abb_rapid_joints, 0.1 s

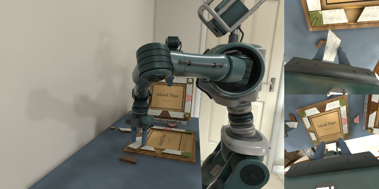R joints 99 33 -75 128 -71 101 98, 297 -87 307, 0 0 -100, -1 -100 0, 44. L joints 97 45 -121 117 -98 65 -34, 382 185 83, 1 0 -100, -96 29 -1, 39. Torso joints 430. Base. Camera 178 942 430, 25 -95 -18, -97 -26 4
T_ROB_R: MoveAbsJ [99.2,32.9,-75.1,127.7,-71.3,100.8,97.9], vmax, fine, tool0;
T_ROB_R: g_MoveTo 44.0;
T_ROB_L: MoveAbsJ [96.8,45.1,-120.7,117.3,-98.5,64.7,-33.9], vmax, fine, tool0;
T_ROB_L: g_MoveTo 38.8;
Set_torso [429.7];
Set_base [0.0,0.0,0.0];

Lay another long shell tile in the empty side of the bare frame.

T_ROB_R: MoveAbsJ [99.2,33.1,-75.0,127.9,-71.3,100.8,97.9], vmax, fine, tool0;
T_ROB_L: MoveAbsJ [96.8,45.0,-120.7,117.4,-98.6,64.8,-33.7], vmax, fine, tool0;
T_ROB_L: g_MoveTo 29.8;
Set_base [-11.4,-20.4,0.0];
